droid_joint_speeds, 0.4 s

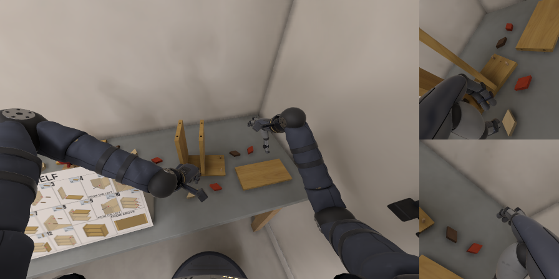R joints 31 23 -16 103 29 -89 8, 587 -214 181, 0 0 -100, 97 24 0, 96, tips 15 -36 106, 21 130 107, 4 130 108, -13 131 105, -31 125 84. L joints 91 34 -124 132 26 -65 99, 401 67 119, 0 0 -100, -93 38 0, 21, tips 15 -29 125, 24 -64 125, 6 -65 125, -10 -40 66, -21 -39 60. Torso joints 780. Base. Head 0 47. Camera 130 0 671, 68 0 -73, 0 -100 0

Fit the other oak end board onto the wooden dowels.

[-0.37, 0.11, 0.08, 0.13, -0.01, 0.19, 0.00, 0.00, 0.000, 0.000, 0.000, 0.000, 0.000, 0.000, 0.000, 0.000, 0.000, 0.000, 0.000, 0.000, 0.000, 0.000, 0.000, 0.00, 0.00, 0.00, 0.00, 0.00, 0.00, 0.00, 0.79, 0.000, 0.000, 0.000, 0.000, 0.000, 0.000, 0.000, 0.000, 0.000, 0.000, 0.000, 0.000, 0.000, 0.000, 0.000, 0.000, 0.000, 0.000, 0.000, 0.00, 0.00]
